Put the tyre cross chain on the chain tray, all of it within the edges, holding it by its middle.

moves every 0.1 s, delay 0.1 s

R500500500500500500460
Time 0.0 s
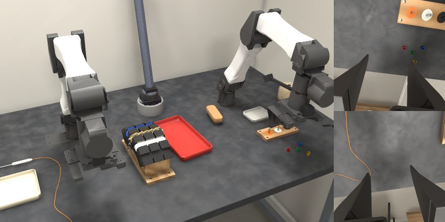C532 R451653433500600502593499536075 L589653486499600501593501536075

R503497504500496500460
R507493509500489500460
R512488515499483500460
R516484519498479499500
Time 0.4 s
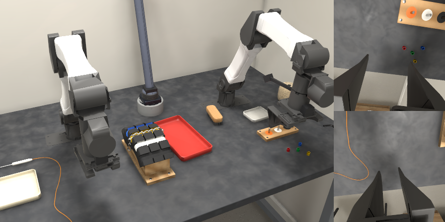C532 R452653434500600503590499543022 L588653486499600501593501536075

R516483523498477499500
R513485525499477500500
R512487526499477500500
R513488526498477500500
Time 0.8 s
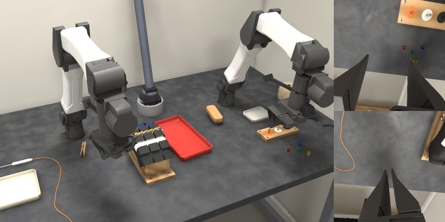C532 R459648442501600501574499567009 L589653486499600501593501536075

R513489525498477500500
R513491524498477500500
R513492523498477500500
R514493525498477500500
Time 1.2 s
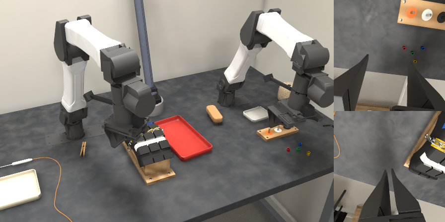C532 R465645451502600498549500587009 L589653486499600501593501536075

R515493525498477500500
R515494525498477500500
R515494525499478500500
R514495525499477500500
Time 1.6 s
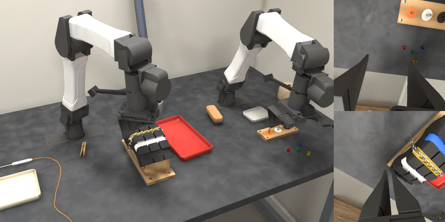C532 R471643459503600498525501597009 L588653486499600501593501536075

R514496524499477501500
R514498524499477501500
R514500524500477501500
R514501524500477502500
